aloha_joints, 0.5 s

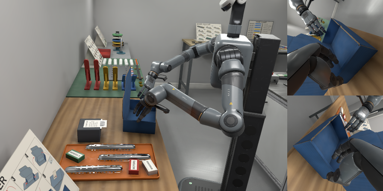R joints 41 61 -63 119 70 -34 -51, 522 -61 98, 47 12 -87, -20 98 2, 39, tips 17 20 123, 26 75 125, 6 74 124, -15 71 120. L joints -14 45 -8 131 57 -58 -62, 466 231 97, 48 7 -88, -19 98 -3, 37, tips 17 -20 124, 26 -74 125, 6 -73 124, -15 -72 120. Torso joints 704. Base. Camera 174 1364 693, 22 -90 -37, -97 -26 5
[-0.242, 0.777, -0.143, 2.294, 0.990, -1.006, -1.080, 0.38, 0.017, -0.020, 0.124, 0.026, -0.074, 0.125, 0.006, -0.073, 0.124, -0.015, -0.072, 0.120, 0.711, 1.071, -1.105, 2.071, 1.219, -0.592, -0.889, 0.40, 0.017, 0.020, 0.123, 0.026, 0.075, 0.125, 0.006, 0.074, 0.124, -0.015, 0.071, 0.120, 0.704, 0.000, 0.000, 0.000]

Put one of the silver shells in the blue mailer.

[-0.383, 0.872, 0.275, 2.276, 1.524, -1.298, -1.038, 0.36, 0.017, -0.021, 0.124, 0.026, -0.072, 0.125, 0.006, -0.072, 0.125, -0.015, -0.073, 0.121, 0.713, 1.322, -0.915, 2.042, 1.919, -0.848, -1.119, 0.36, 0.017, 0.021, 0.124, 0.026, 0.072, 0.125, 0.006, 0.072, 0.124, -0.015, 0.072, 0.121, 0.703, 0.000, 0.000, 0.000]
